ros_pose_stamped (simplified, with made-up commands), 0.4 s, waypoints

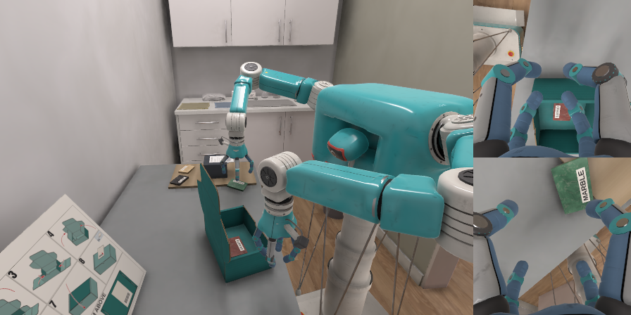R 402 -275 914, -2 -9 -100, -97 25 0, 92, tips 0 -53 123, 52 0 123, 0 53 124, -52 0 123. L 447 215 937, 0 1 -100, 63 77 0, 36, tips 0 25 123, 24 0 123, 0 -25 123, -25 0 123. Base. Camera 647 620 1374, -24 -89 -40, -96 27 -1
right_pose: {position: {x: 0.4021, y: -0.2749, z: 0.9136}, orientation: {x: 0.611, y: -0.790, z: 0.027, w: 0.037}}
right_gripper: {position: 0.0921}
right_thumb: {thumb_x: 0.0000, thumb_y: -0.0527, thumb_z: 0.1233}
right_index: {index_x: 0.0524, index_y: 0.0000, index_z: 0.1235}
right_middle: {middle_x: 0.0000, middle_y: 0.0528, middle_z: 0.1235}
right_ring: {ring_x: -0.0523, ring_y: 0.0000, ring_z: 0.1232}
left_pose: {position: {x: 0.4474, y: 0.2145, z: 0.9372}, orientation: {x: -0.337, y: -0.942, z: -0.003, w: 0.000}}
left_gripper: {position: 0.0361}
left_thumb: {thumb_x: 0.0000, thumb_y: 0.0248, thumb_z: 0.1229}
left_index: {index_x: 0.0245, index_y: 0.0000, index_z: 0.1233}
left_middle: {middle_x: 0.0000, middle_y: -0.0247, middle_z: 0.1232}
left_ring: {ring_x: -0.0247, ring_y: 0.0000, ring_z: 0.1232}
base: {forward: 0.0000, left: 0.0000, turn_left: 0.000}

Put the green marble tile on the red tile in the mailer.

right_pose: {position: {x: 0.3941, y: -0.3131, z: 0.9086}, orientation: {x: 0.733, y: -0.673, z: 0.053, w: 0.080}}
right_gripper: {position: 0.0924}
right_thumb: {thumb_x: 0.0000, thumb_y: -0.0525, thumb_z: 0.1233}
right_index: {index_x: 0.0522, index_y: 0.0000, index_z: 0.1232}
right_middle: {middle_x: 0.0000, middle_y: 0.0524, middle_z: 0.1232}
right_ring: {ring_x: -0.0525, ring_y: 0.0000, ring_z: 0.1234}
left_pose: {position: {x: 0.4474, y: 0.2145, z: 0.9373}, orientation: {x: -0.337, y: -0.942, z: -0.003, w: 0.000}}
left_gripper: {position: 0.0363}
left_thumb: {thumb_x: 0.0000, thumb_y: 0.0250, thumb_z: 0.1230}
left_index: {index_x: 0.0248, index_y: 0.0000, index_z: 0.1234}
left_middle: {middle_x: 0.0000, middle_y: -0.0250, middle_z: 0.1233}
left_ring: {ring_x: -0.0251, ring_y: 0.0000, ring_z: 0.1233}
